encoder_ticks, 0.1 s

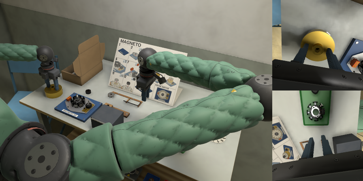R joints 113 52 -116 120 -82 76 -24, 661 -228 152, 0 1 -100, -100 4 0, 22. L joints 84 67 -94 123 83 -83 56, 626 337 49, 0 0 -100, 0 -100 0, 52. Torso joints 601. Base. Camera -134 -546 818, 73 34 -59, 43 -90 2
3334,2645,728,3418,1116,2916,1778,22,3006,2813,979,3447,2990,1099,2688,52,601,0,0,2048

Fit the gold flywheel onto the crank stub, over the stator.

3333,2644,728,3418,1116,2916,1778,22,3006,2812,979,3447,2988,1097,2690,12,601,0,0,2048
